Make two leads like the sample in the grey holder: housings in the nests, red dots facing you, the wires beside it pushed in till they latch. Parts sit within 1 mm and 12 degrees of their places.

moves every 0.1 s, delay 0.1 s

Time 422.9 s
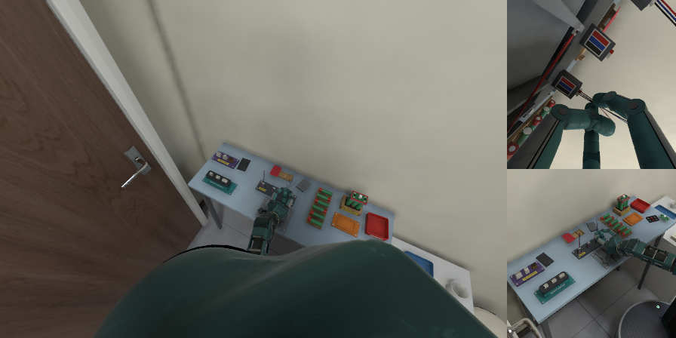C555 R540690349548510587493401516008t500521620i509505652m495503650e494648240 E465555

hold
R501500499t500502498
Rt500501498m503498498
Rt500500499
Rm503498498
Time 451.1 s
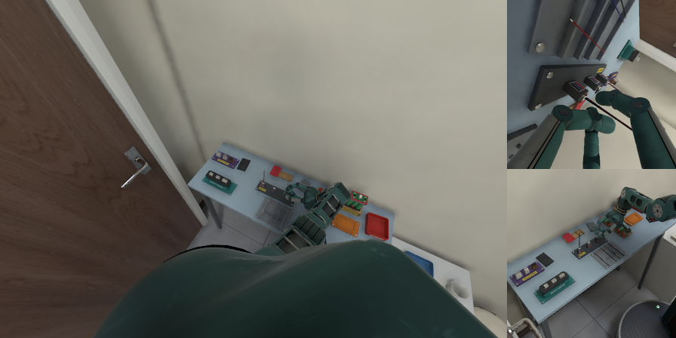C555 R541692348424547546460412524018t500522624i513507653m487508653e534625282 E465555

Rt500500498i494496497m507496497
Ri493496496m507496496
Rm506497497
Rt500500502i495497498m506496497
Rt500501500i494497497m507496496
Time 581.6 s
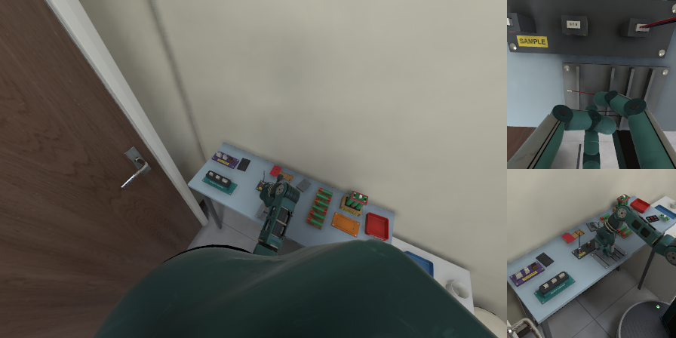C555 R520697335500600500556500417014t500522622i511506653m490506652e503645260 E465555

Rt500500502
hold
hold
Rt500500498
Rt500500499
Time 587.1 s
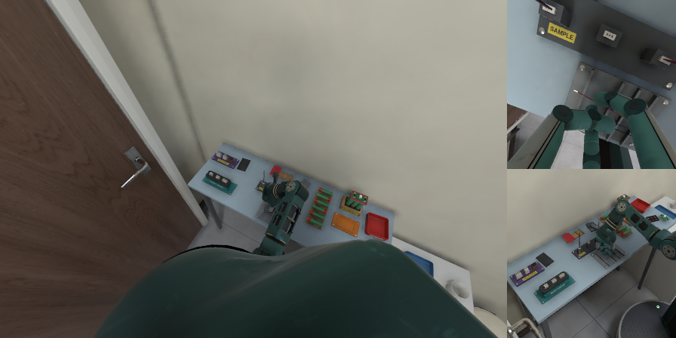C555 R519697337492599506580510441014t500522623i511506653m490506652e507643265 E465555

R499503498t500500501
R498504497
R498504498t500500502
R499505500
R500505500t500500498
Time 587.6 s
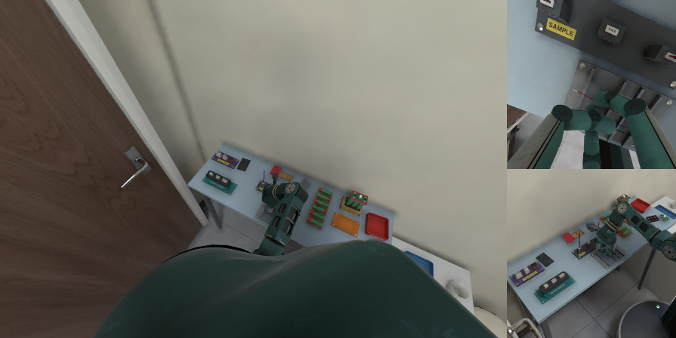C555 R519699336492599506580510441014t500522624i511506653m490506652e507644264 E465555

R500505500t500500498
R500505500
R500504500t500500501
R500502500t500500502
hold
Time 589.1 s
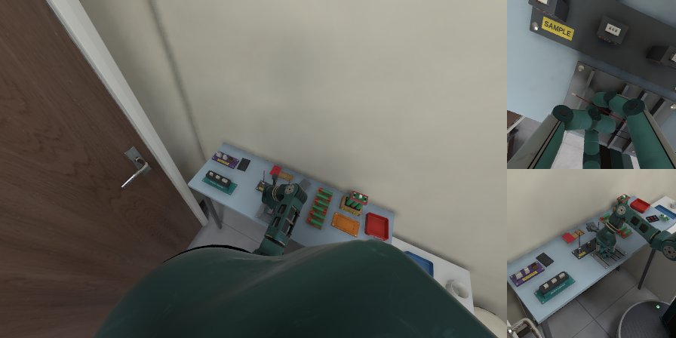C555 R519701336492599507580510441014t500522624i510506653m490506653e507644264 E465555

Rt500500499i502501500
Ri503502500m500500501
Rt500500501i503502501
Rt500500502
R500502500i501501502
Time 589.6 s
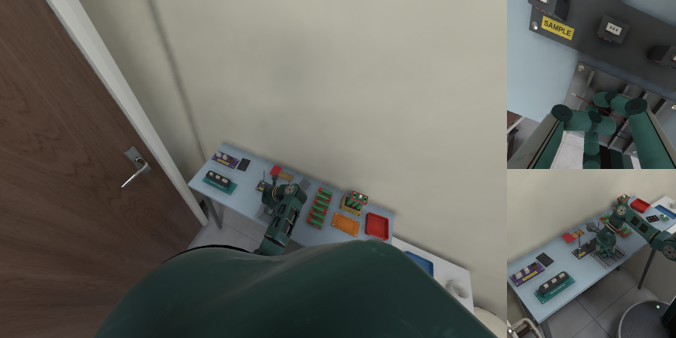C555 R519701336492599506580510441014t500522623i511506652m491505652e507644264 E465555

Rt500500498i499500501m497502502
Rt500500499i498499500m496502502
Rt500500498i498499500m496503502
Rt500499500m495503502
Rt500500501i500500501m494503503
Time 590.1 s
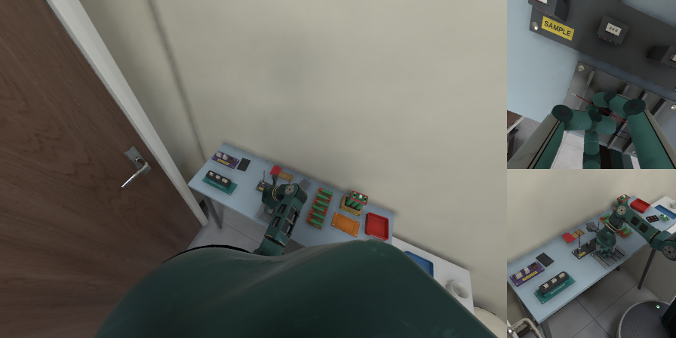C555 R519701337492599506580510441013t500522622i509505652m490506652e507644264 E465555

Rt500500502i494497497m504498498
Ri493496496m507496496
Rt500500498
Rt500500499i496498498m504497498
Rt500500499
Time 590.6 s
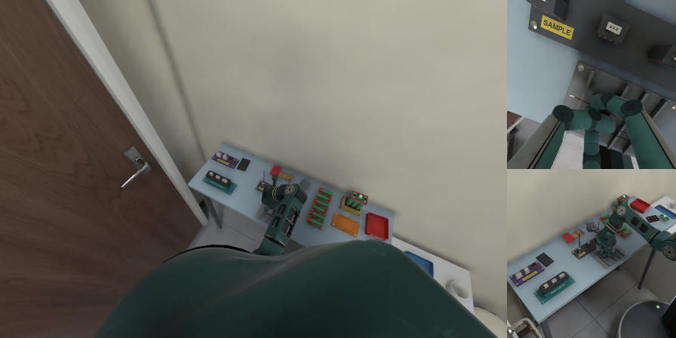C555 R519701336492599506580510441009t500522623i506503651m492505651e507644264 E465555

Rt500500499m503499499
Rt500499500
Rt500499500
Rt500499500m502499499
Rt500500499
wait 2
Rt500501498i493496496m503498500
hold
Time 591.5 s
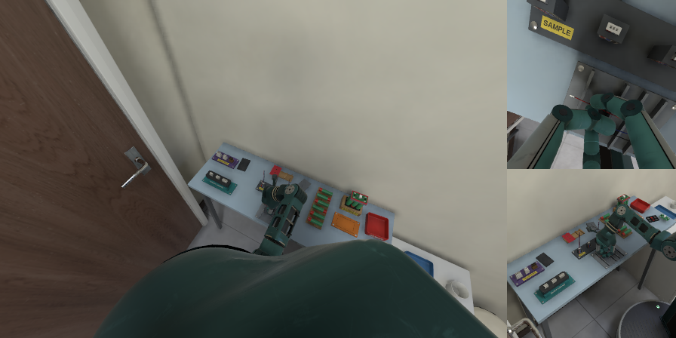C555 R519701336492599506580510441009t500522621i506503651m492505651e507644264 E465555

hold
Rt500500499m502499500
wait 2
Rt500499499m502499499
hold
Rt500500499m501499500
hold
Ri493496496
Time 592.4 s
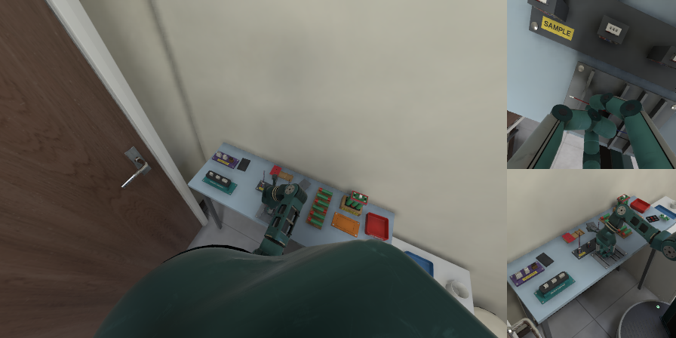C555 R519701336492599506580510441008t500522618i505503650m492505652e507644264 E465555

hold
Rt500500502m501499501
hold
Rt500500501
Rt500500499i493496496m501500500
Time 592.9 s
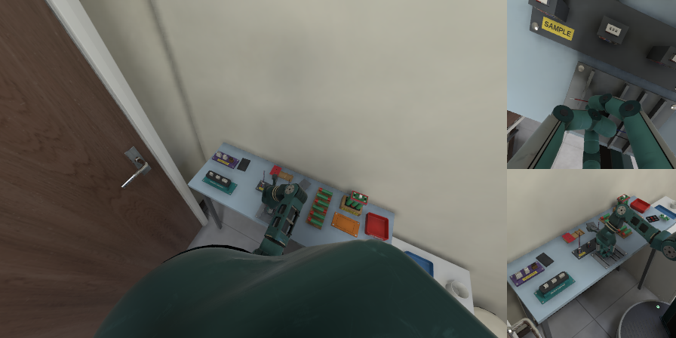C555 R519701336492599506580510441005t500522620i502501649m492504652e507644264 E465555

Ri496498497
Ri497498497
Rt500500499i498499498
Rt500500498
Rt500500499i498499498
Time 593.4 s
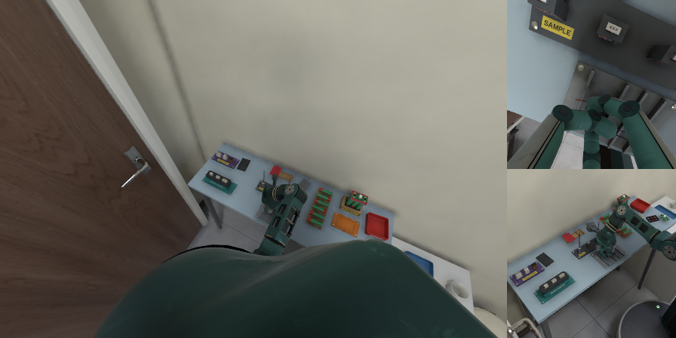C555 R519701336492599506580510441006t500522617i502501648m492504652e507644264 E465555

hold
Rt500500501
Rt500500502i497498497
Rt500500502i496498497
Ri495497496
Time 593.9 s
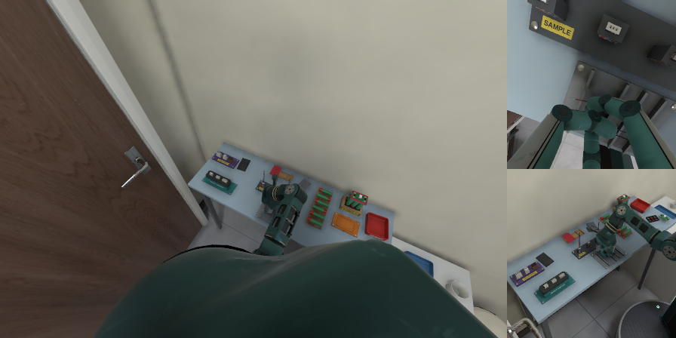C555 R519701336492599506580510441006t500522619i502501648m492504652e507644264 E465555

Rt500500499i494497496
hold
R500501500
R500500500t500500499
R500499500t500500499
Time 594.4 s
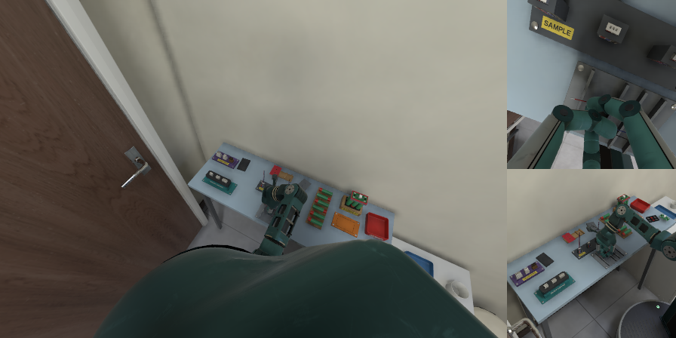C555 R519701336492599506580510441006t500522618i502501648m492505652e507644264 E465555

R500498500
R500497500m501499499
R500496500t500500501
R500495500t500500502
R500495500t500500503i495498497m502498499
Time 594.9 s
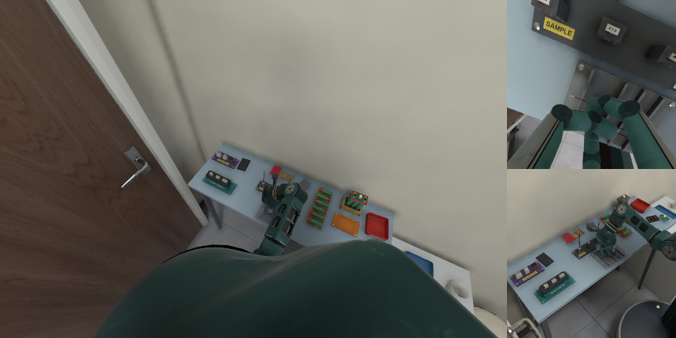C555 R519699336492599506580510441006t500522618i501501647m491505652e507644264 E465555

R500495500
R499496500
hold
R500499500
hold
hold
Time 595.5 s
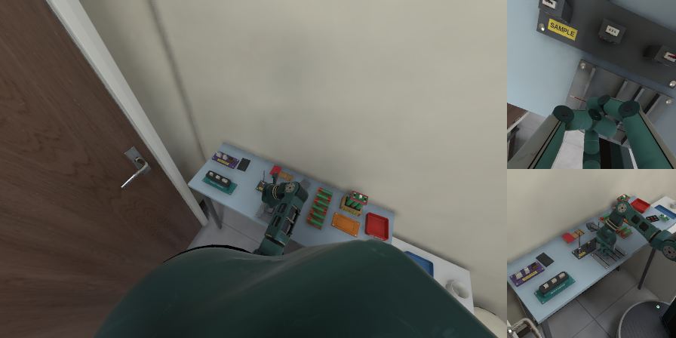C555 R519698336492599506580510441006t500522620i501501647m491505653e507644264 E465555

R501500500
R504501499
R507501499
R509502499
R509503499
R505504499
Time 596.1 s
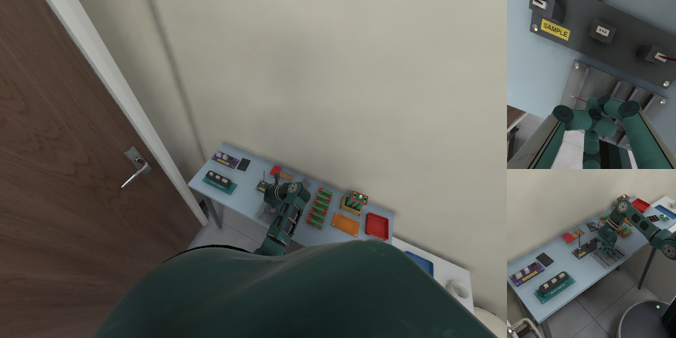C555 R522698336492599506580510441006t500522620i501501647m491505653e508643265 E465555

R502504500
R500504500
hold
R500502500
hold
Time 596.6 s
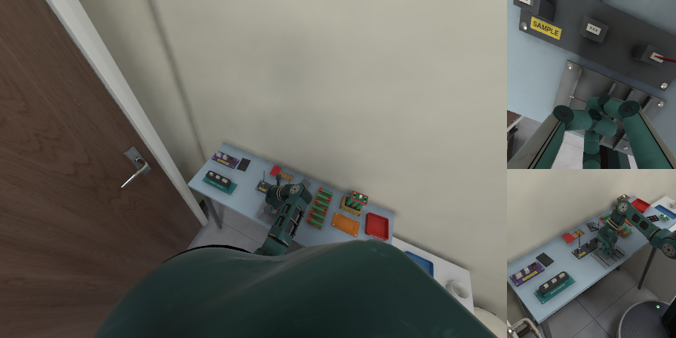C555 R523700336492599506580510441006t500522620i501501647m491505653e508643265 E465555

R500501500
hold
hold
Rt500500499i507504504m497502500
Rt500499499
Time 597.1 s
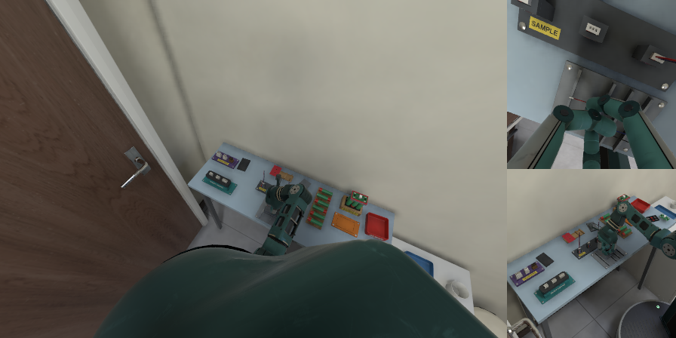C555 R523701336492599506580510441006t500522620i501501647m491505653e508643265 E465555

hold
Rt500499499i506503503m499500500
Rt500500498
Rt500501498m501499500
hold
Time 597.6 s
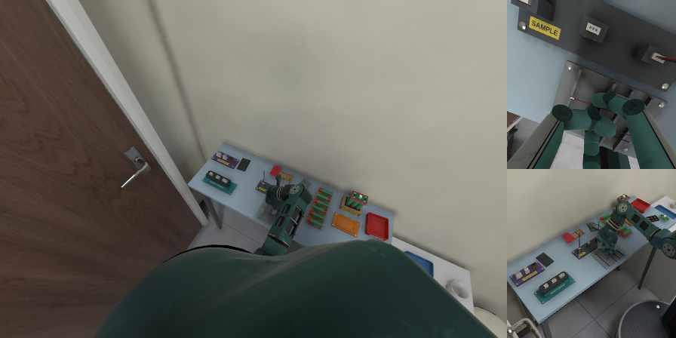C555 R523700336492599506580510441014t500522618i509505652m488507652e508643265 E465555

Rt500501500
Rt500500501i502501500
Rt500500502i503502500
Rt500500502
Rt500500503i503502501
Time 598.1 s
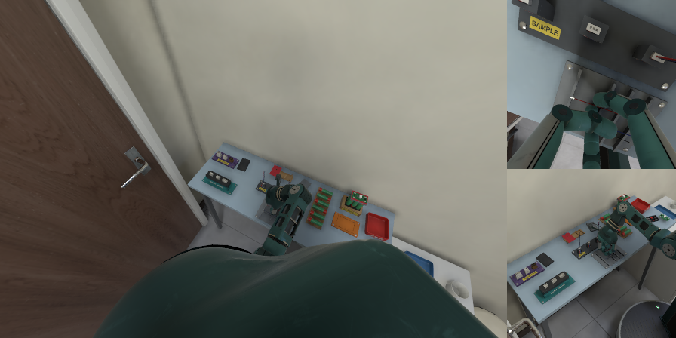C555 R523700336492599506580510441015t500522619i510506652m489506652e508643265 E465555

Rt500500503i502501502
Rt500500503i500500501
Rt500499503i498499500
R500500500i498499500
R500497500t500500499
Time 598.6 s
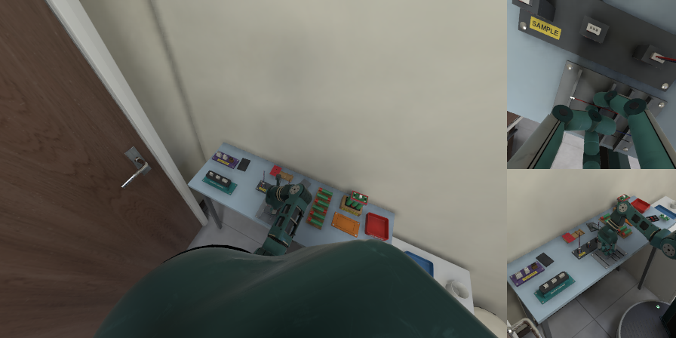C555 R523700336492599506580510441014t500522623i510506652m489506652e508643265 E465555

R500494500i500500501
R500493500
R500494500i501501500
R500496500t500500502
hold
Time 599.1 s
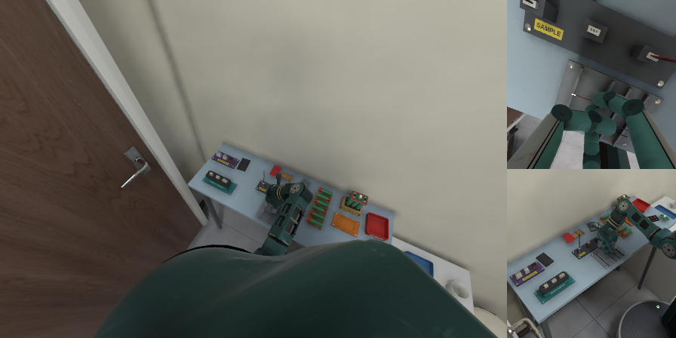C555 R523698336492599506580510441014t500522622i510506653m489506652e508643265 E465555

hold
R499501500500495500500t500500498
R498502499500490500500t500500499
R498502499500488500500t500500499
R499502499500488500500
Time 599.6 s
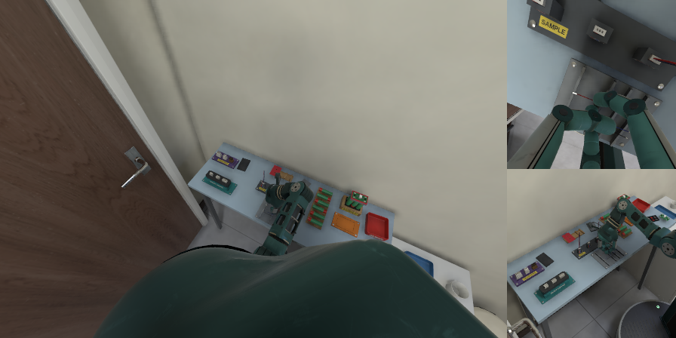C555 R523698335492599506585510449014t500522623i510506652m489506652e509642267 E465555

R499503499t500500501
R500504499t500500502
R500505500500499500500
R500505500t500500498
R500505500t500500499
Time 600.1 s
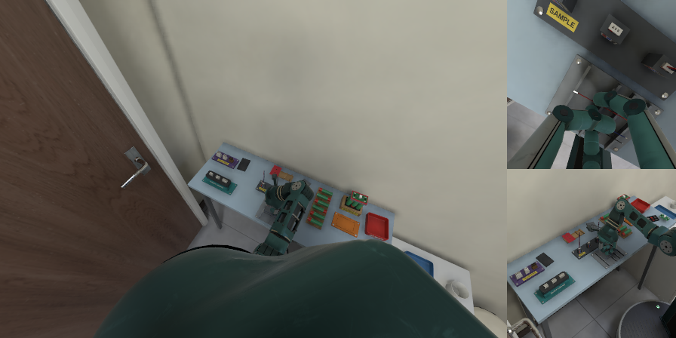C555 R522700335491599505590510457014t500522624i510506652m489506652e510642268 E465555

R500504500t500500499
R500503500
Rt500500501
Ri502501501
Rm499500501
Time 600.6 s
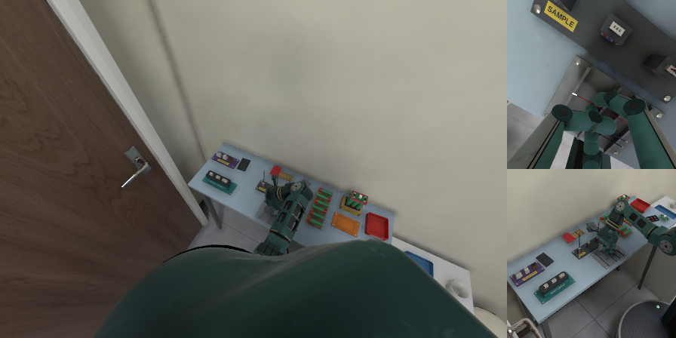C555 R522701336491599505590510457014t500522623i510506652m490506652e510642268 E465555

Rt500500498i503502501
Rt500500499i503502502
Rt500500499i494496497m506496497
Ri493496496m507496496
Rt500500501
Rt500499502i497498498
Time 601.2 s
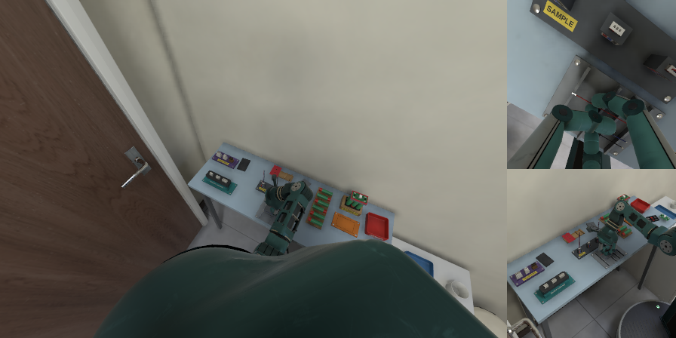C555 R522701335491599505590510457009t500523622i507504651m493504651e510642268 E465555

hold
Rt500500498
Rt500500499
Rt500500498
Rm505498497
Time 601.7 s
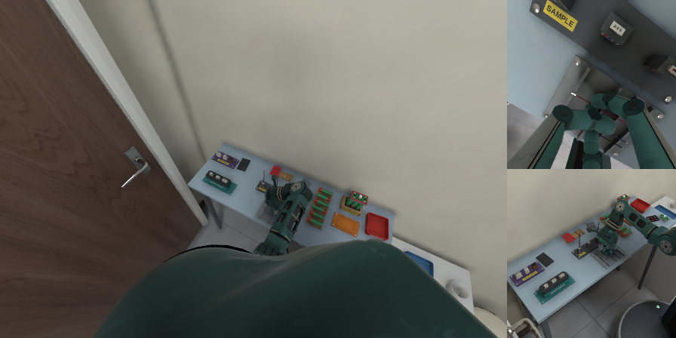C555 R522701335491599505590510457009t500522623i507504650m493504650e510642268 E465555

hold
hold
R499493499t500499500i498499499m504498498
R499486499501499498500
R497484499503496494500
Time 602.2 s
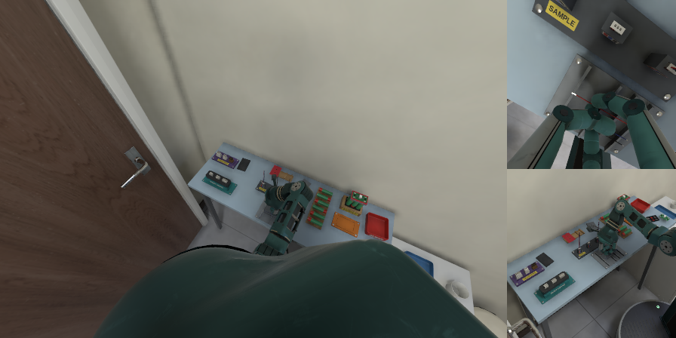C555 R522699335492600505590509457009t500521621i508505651m494504650e509642267 E465555

R495487499504493490500t500500499m503498498
R495490500505491488500
R497492503506490486500t500501498i497498498
R498494505506490486500
R499495506506490486500
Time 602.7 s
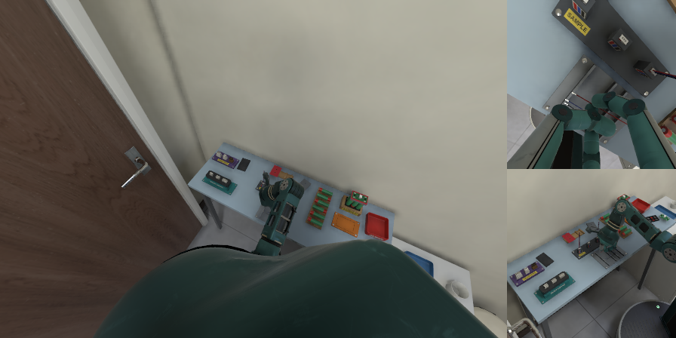C555 R521693336513598516596491473009t500522620i508505651m494504650e504645262 E465555

R500497505505490486500
R500498505505490486500
R499499505506490486500
R499500505506490485500
R499500504506490485500
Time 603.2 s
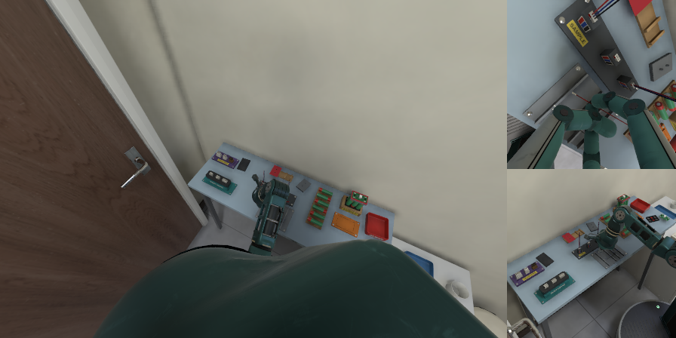C555 R521692339534589530594467489009t500522619i508505650m494504650e499646258 E465555

R499499504506489486500
R500498504506490486500
R500497505506490486500
R499497504506490486500
R499496504506490486500
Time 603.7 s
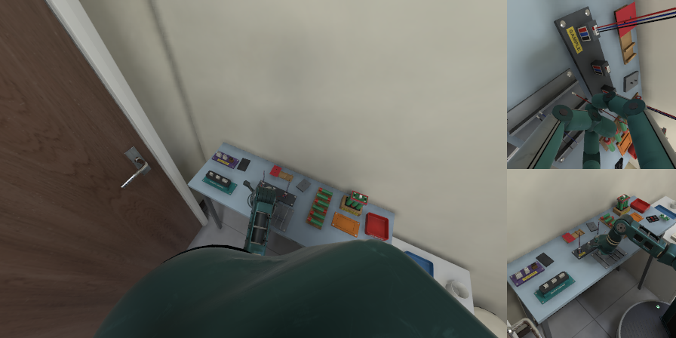C555 R521690342549573547583444501009t500522619i508505650m494504650e496647251 E465555

R500495504506490485500
R500494505506490485500
R500494504505490486500
R501494504505490486500
R501495505505490486500
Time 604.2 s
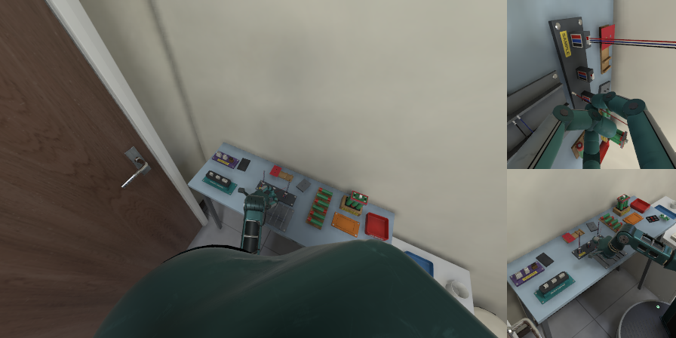C555 R522687345555553564564423508009t500522619i508505650m494504650e494648244 E465555

R502496505505490486500
R502496505506490485500
R502497506506489485500
R503499506505489486500
R504500506505490486500
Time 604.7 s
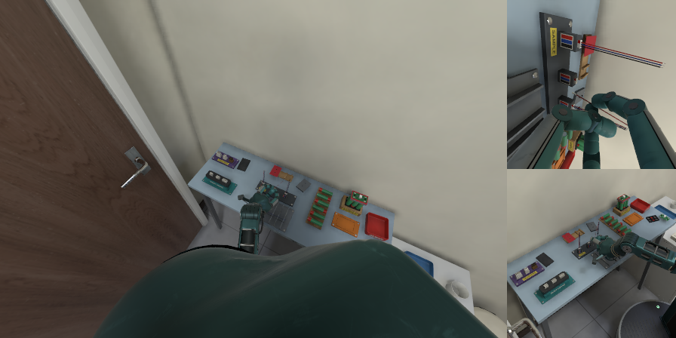C555 R523684349552531579539408510009t500522619i508505650m494504650e494648239 E465555

R503501506505491486500
R502503506504492488500
R504505508503494490500
R506506510502496493500
R506506511501498497500
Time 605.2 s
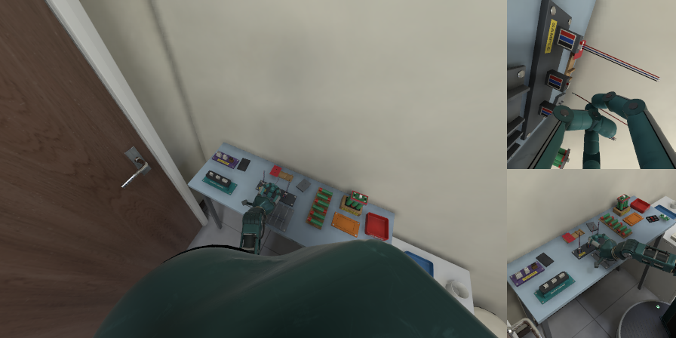C555 R525686353546515588518402507009t500522619i508505650m494504650e494648239 E465555

R505505511501499499500
R504503507
hold
R500499500
hold
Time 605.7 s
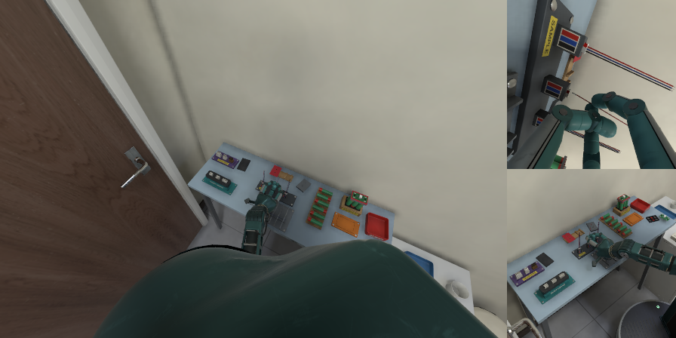C555 R526687356545513588517402506009t500522619i508505650m494504650e494648243 E465555

hold
hold
hold
R500501499501500498500
R499501499502500496500
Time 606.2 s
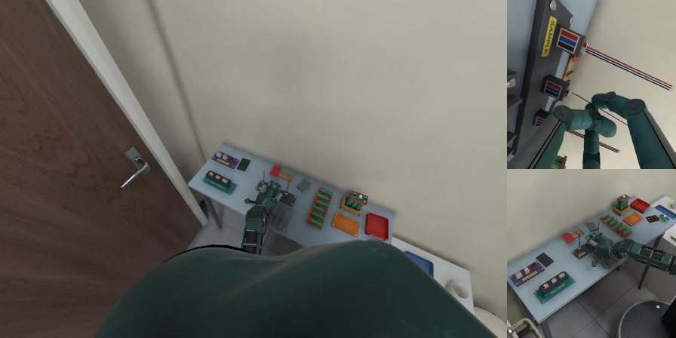C555 R526687356546512588516401506009t500522619i508505650m494504650e494648242 E465555

R499500499502500497500
hold
R500500500
hold
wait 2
R500500501
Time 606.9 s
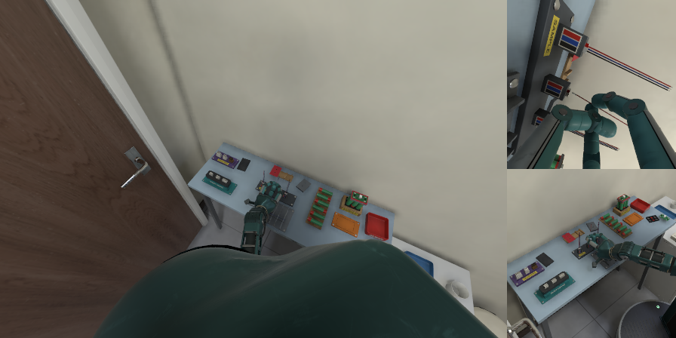C555 R526687356546510588513401504009t500522619i508505650m494504650e494648242 E465555

R501501501
R501501501
hold
hold
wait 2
R500501500
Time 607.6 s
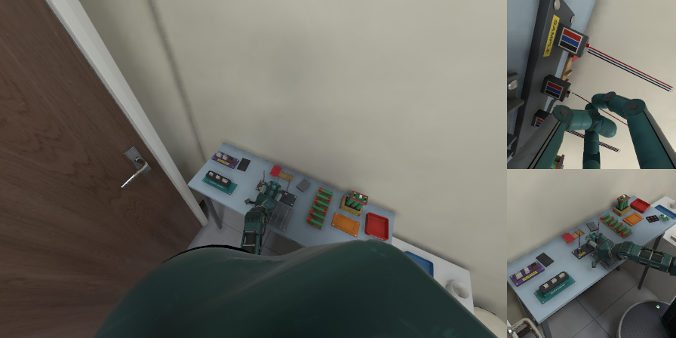C555 R526687356546510588513401504009t500522619i508505650m494504650e494648243 E465555

R500502500
hold
hold
R500501498
R500501496
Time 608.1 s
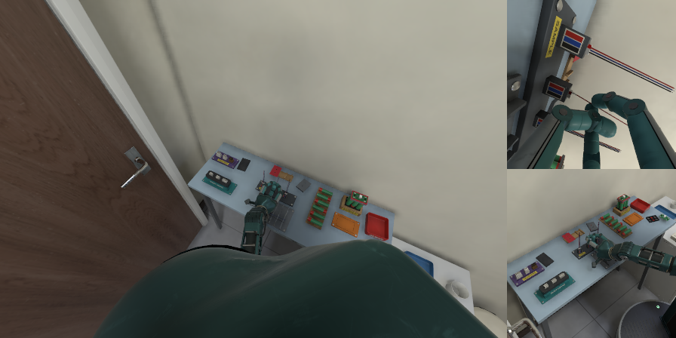C555 R526688356546510588513401504009t500522619i508505651m494504650e494648242 E465555

R500501495
R500501495
hold
hold
R500500500
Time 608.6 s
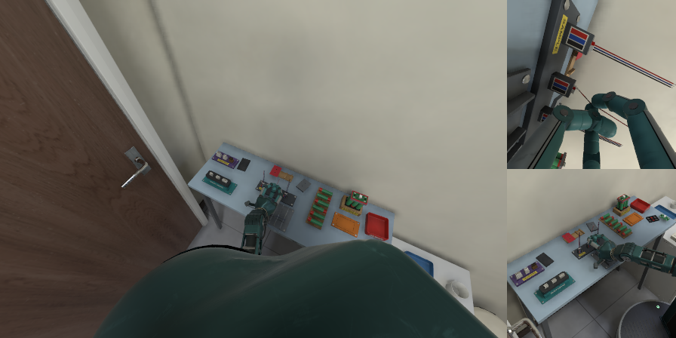C555 R526688354546510588513401504009t500522619i508505650m493504650e494648241 E465555

hold
hold
R500500499
R500500498
hold
